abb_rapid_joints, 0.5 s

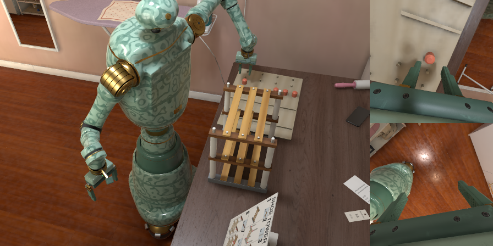R joints -24 11 56 133 141 165 74, 139 -479 120, 0 0 -100, 0 -100 0, 110. L joints 47 107 -94 109 98 -43 -55, 189 568 87, 0 0 -100, -93 -36 0, 44. Torso joints 352. Base. Camera 942 -946 1305, -45 56 -70, 80 60 -3
T_ROB_R: MoveAbsJ [-24.1,11.4,55.8,133.1,140.6,164.9,73.6], vmax, fine, tool0;
T_ROB_R: g_MoveTo 110.0;
T_ROB_L: MoveAbsJ [46.9,106.8,-94.0,108.6,97.8,-42.9,-55.3], vmax, fine, tool0;
T_ROB_L: g_MoveTo 43.8;
Set_torso [351.7];
Set_base [0.0,0.0,0.0];

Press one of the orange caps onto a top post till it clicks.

T_ROB_L: MoveAbsJ [45.8,102.6,-95.6,104.9,95.7,-39.8,-54.8], vmax, fine, tool0;
Set_base [0.0,0.1,0.0];
